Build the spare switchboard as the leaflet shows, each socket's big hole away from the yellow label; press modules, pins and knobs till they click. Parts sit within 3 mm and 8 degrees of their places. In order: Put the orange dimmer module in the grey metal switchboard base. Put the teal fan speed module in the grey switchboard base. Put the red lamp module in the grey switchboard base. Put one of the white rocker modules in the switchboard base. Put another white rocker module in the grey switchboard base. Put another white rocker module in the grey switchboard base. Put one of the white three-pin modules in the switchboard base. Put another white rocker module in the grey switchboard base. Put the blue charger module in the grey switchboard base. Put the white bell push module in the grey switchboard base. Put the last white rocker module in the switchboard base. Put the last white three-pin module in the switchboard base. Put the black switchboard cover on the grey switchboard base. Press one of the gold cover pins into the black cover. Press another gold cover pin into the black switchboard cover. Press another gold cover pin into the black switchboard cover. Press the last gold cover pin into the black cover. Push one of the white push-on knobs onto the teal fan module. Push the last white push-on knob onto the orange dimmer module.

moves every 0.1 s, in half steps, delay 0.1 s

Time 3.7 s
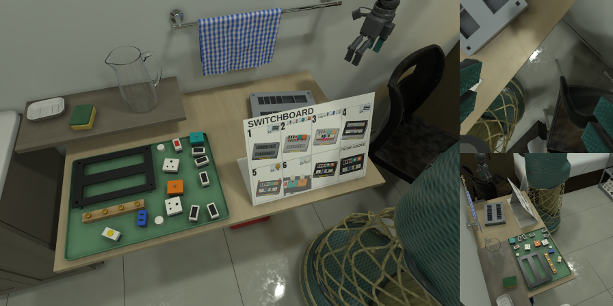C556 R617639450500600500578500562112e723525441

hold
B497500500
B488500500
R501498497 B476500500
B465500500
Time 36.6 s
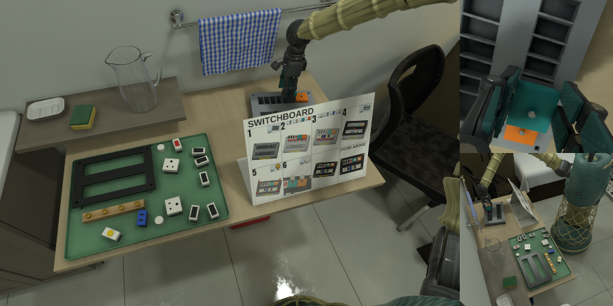C556 R558677450500600499494501600046e620546378

hold
hold
hold
R497498496
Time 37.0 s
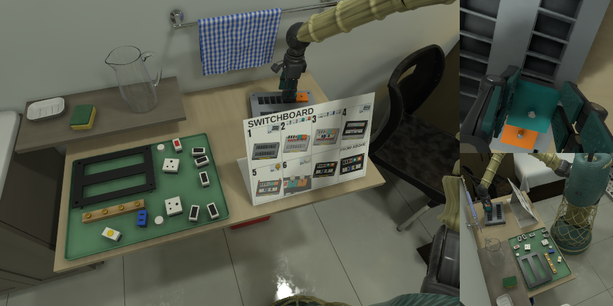C556 R558678450500600500494500600046e619546378

R496498498
R498500499
R502502501
R504502502
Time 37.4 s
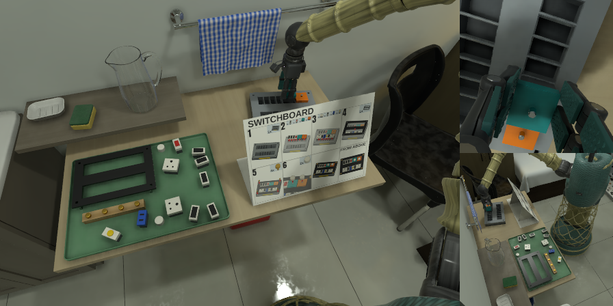C556 R557678450500600500494500600046e619546378

R504500502
R503500499
R501500498
hold
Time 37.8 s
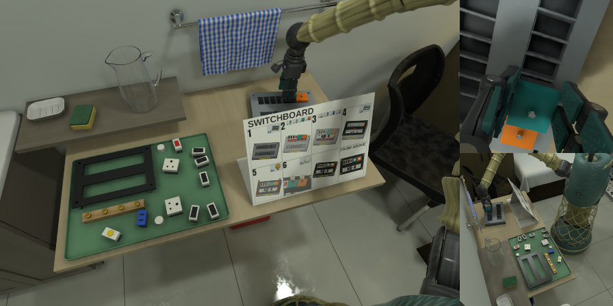C556 R558679451500600500494500600046e620547378

R499496497
hold
hold
hold
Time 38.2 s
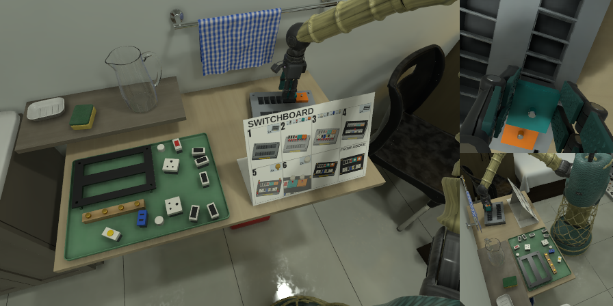C556 R558678450500600500494500600046e620547378

hold
hold
hold
hold
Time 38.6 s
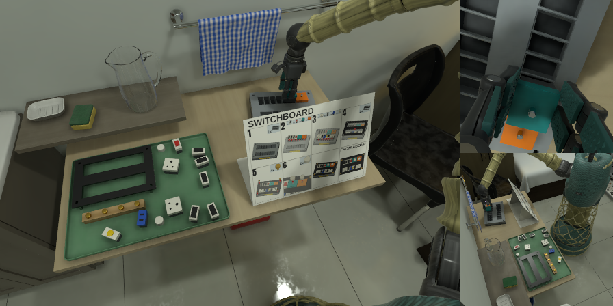C556 R558679451500600500494500600046e620547378

R499498497
R502500496
R501504498
R501508498
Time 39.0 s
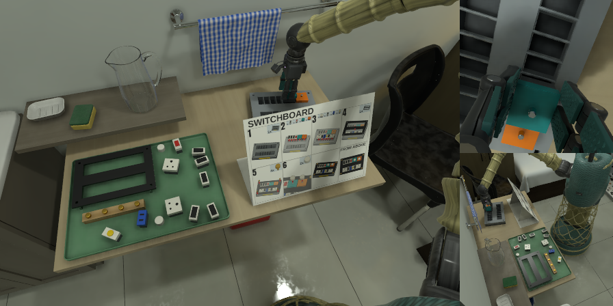C556 R559679450500600500494500600046e620547378

R499508497
R499508497
R501506498
R501508498
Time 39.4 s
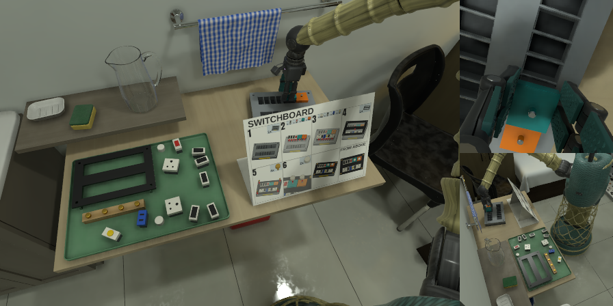C556 R559681450500600500494500600046e619548379

R500508500
R500510500
R500512500
R500514500
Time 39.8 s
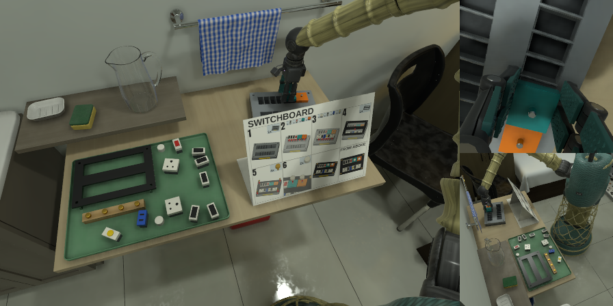C556 R559683450500600500494500600046e619549379

R500512500
R501514498
R501518498
R500520500
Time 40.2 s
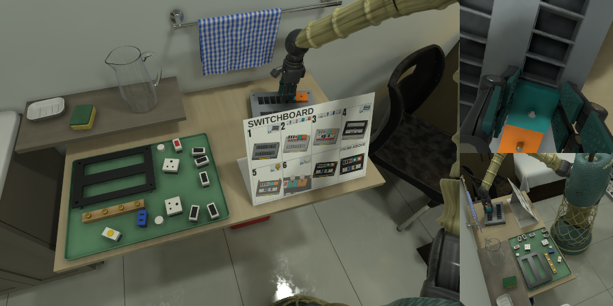C556 R558684450501600500494500600046e618549380

R500520500
hold
hold
R500508500
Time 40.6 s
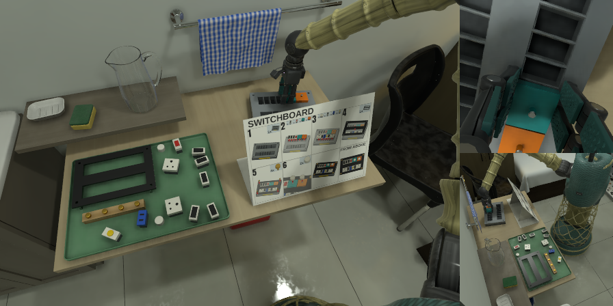C556 R558685450501600500494500600046e618550380

R498502499499500502511
R500502500
hold
R501498498
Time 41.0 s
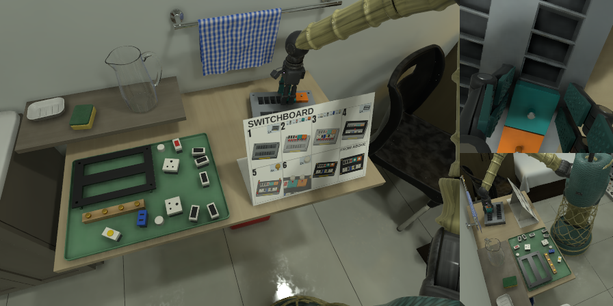C556 R559685450500600500494500600058e618550380

hold
R499492497
R497486496
R493472492
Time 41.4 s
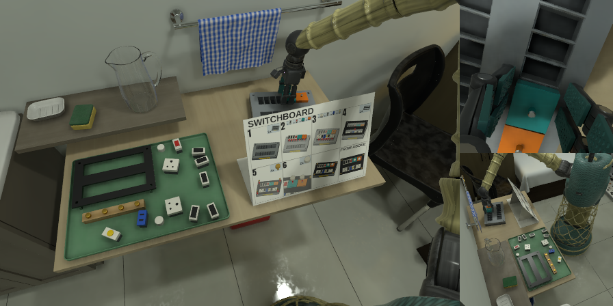C556 R558684450500600500494500600058e619550380

R485460486500498500503e502478487
R465458471501496498500e492472485
R449470456501496498500e476472485
R431490442500494500500
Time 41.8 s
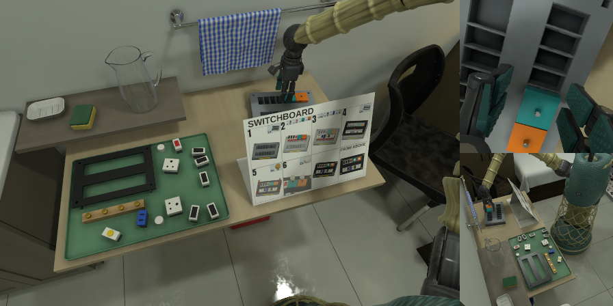C556 R553677446500600500492500600060e618545377

R421504435500492500500
R418514431500492500500
R418516431500492500500
R420514432499492502500
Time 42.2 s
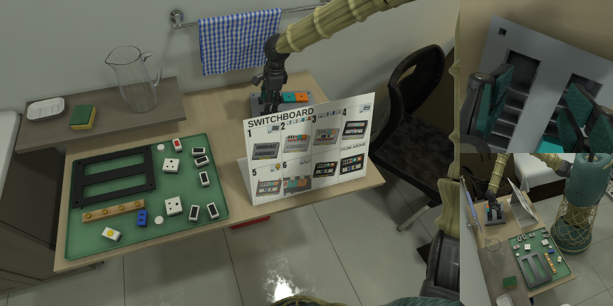C556 R536678432500600501486499599060e606540375

R417510430499492502500e440492494
R417506430500492500500e439494491
R414506431500492500500e432494488
R412504435499492502500
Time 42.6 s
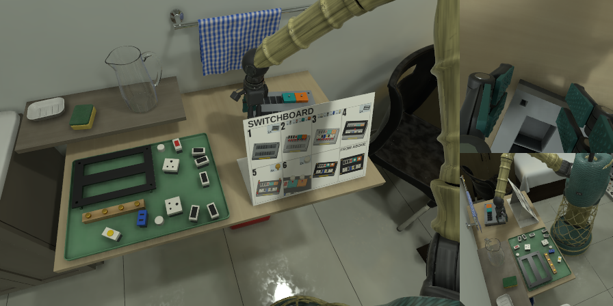C556 R518681417501600501480499598061e592537373

R412500439499492502500
R410498443499492502500
R405496449499492502500
R402494454500492500500
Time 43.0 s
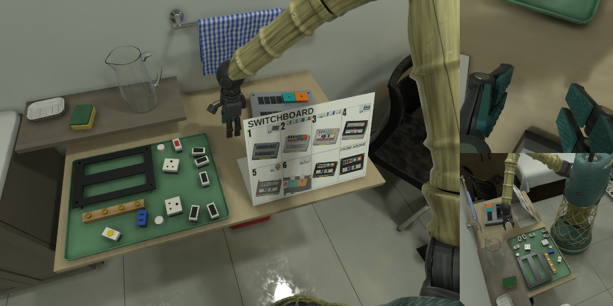C556 R498681403500600500474500597061e576536369

R401494461500492500500
R398490466499492502500
R397490469499492502500
R396488476499492502500e438524489
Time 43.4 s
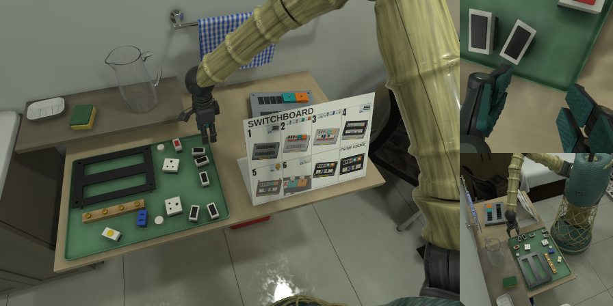C556 R476680395501600500469500595061e559538365

R396488480501492503500e440526490
R405492483502494501500e443528489
R419498488500494500500e446530491
R438506493
